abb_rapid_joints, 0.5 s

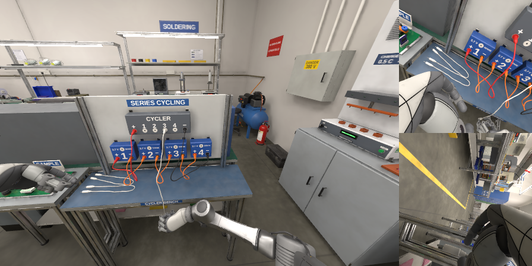R joints 36 20 -60 70 -65 31 25, 581 136 650, 64 60 -47, -68 73 1, 11, tips 16 31 123, 18 70 124, 6 47 80, -11 43 71. L joints 58 120 -68 121 -49 38 -122, 463 344 1030, 6 -81 -58, -76 -41 50, 11, tips 17 -32 122, 18 -70 124, 6 -47 80, -11 -44 71. Torso joints 609. Base. Camera 146 -5 1339, 90 -7 -44, -8 -100 0
T_ROB_R: MoveAbsJ [35.8,19.9,-60.0,70.4,-64.8,30.9,24.7], vmax, fine, tool0;
T_ROB_R: g_MoveTo 11.2;
T_ROB_R: Set_thumb [16.4,31.0,122.6];
T_ROB_R: Set_index [18.2,70.0,124.1];
T_ROB_R: Set_middle [6.5,46.8,80.1];
T_ROB_R: Set_ring [-10.6,43.3,71.2];
T_ROB_L: MoveAbsJ [58.1,119.6,-68.3,121.3,-48.9,37.5,-122.3], vmax, fine, tool0;
T_ROB_L: g_MoveTo 10.7;
T_ROB_L: Set_thumb [16.5,-31.6,122.5];
T_ROB_L: Set_index [18.0,-70.4,123.9];
T_ROB_L: Set_middle [6.3,-46.7,80.2];
T_ROB_L: Set_ring [-10.9,-43.8,71.0];
Set_torso [609.2];
Set_base [0.0,0.0,0.0];

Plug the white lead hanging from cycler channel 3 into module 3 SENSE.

T_ROB_R: MoveAbsJ [34.8,18.0,-59.0,66.6,-63.5,32.0,20.7], vmax, fine, tool0;
T_ROB_R: g_MoveTo 10.4;
T_ROB_R: Set_thumb [16.7,31.9,122.6];
T_ROB_R: Set_index [18.2,70.1,124.1];
T_ROB_R: Set_middle [6.3,46.8,79.5];
T_ROB_R: Set_ring [-10.6,43.4,70.8];
T_ROB_L: g_MoveTo 10.2;
T_ROB_L: Set_thumb [16.3,-31.5,122.5];
T_ROB_L: Set_index [17.6,-69.8,123.7];
T_ROB_L: Set_middle [6.2,-46.6,80.0];
T_ROB_L: Set_ring [-10.9,-43.8,70.4];
